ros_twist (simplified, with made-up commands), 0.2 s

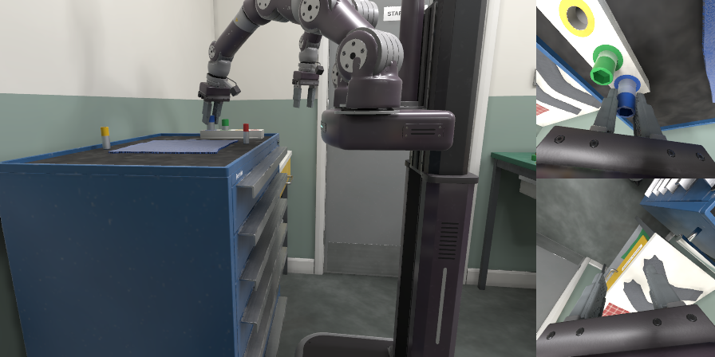R 223 -432 1070, 10 -9 -99, 71 70 0, 60. L 527 -200 1023, 28 -23 -93, 64 77 1, 26. Base. Camera 154 925 1071, 15 -97 -21, -99 -15 -1

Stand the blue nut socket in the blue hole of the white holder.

right_twist: {linear: {x: 0.000, y: 0.000, z: 0.000}, angular: {x: 0.00, y: 0.00, z: 0.00}}
right_gripper: {position: 0.060}
left_twist: {linear: {x: 0.000, y: 0.001, z: -0.025}, angular: {x: 0.00, y: 0.00, z: 0.00}}
left_gripper: {position: 0.016}
cmd_vel: {linear: {x: 0.000, y: 0.000}, angular: {z: 0.00}}
